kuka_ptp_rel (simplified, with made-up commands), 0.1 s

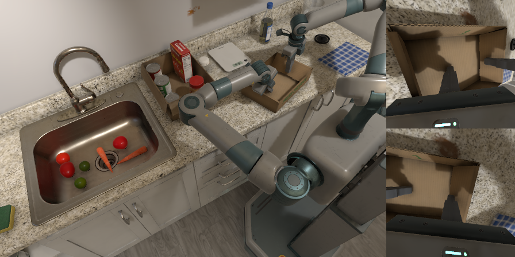R joints -29 135 30 121 119 -67 42, 484 -335 199, 1 -5 -100, 9 -99 5, 0. L joints 98 11 -88 112 -93 59 -70, 472 -189 165, 6 -53 -84, 8 -84 54, 0. Torso joints 566. Base. Camera -28 635 1113, 49 -33 -81, -64 -77 -8

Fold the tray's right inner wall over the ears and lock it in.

R: PTP_REL {A1 -0.39, A2 0.01, A3 -0.10, A4 0.15, A5 -1.34, A6 -0.53, A7 0.41}
R: GRIP(0.1)
L: GRIP(0.3)
